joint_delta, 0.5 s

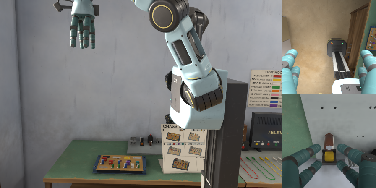R joints -41 35 48 51 50 -39 -62, 1 -759 56, -1 -41 -91, 100 -3 0, 29, tips 18 -22 131, 19 23 131, -19 22 131, -19 -22 131. L joints 155 14 -140 56 -28 110 -65, 460 180 730, 0 0 -100, 0 -100 0, 112, tips 19 66 131, 19 -66 131, -19 -66 131, -19 66 131. Torso joints 857. Base. Camera 308 956 702, -5 -98 -17, -100 4 3

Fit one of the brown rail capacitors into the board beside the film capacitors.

R518506490472501513489492t500504500i500495500m500495500r500505500 B500500500
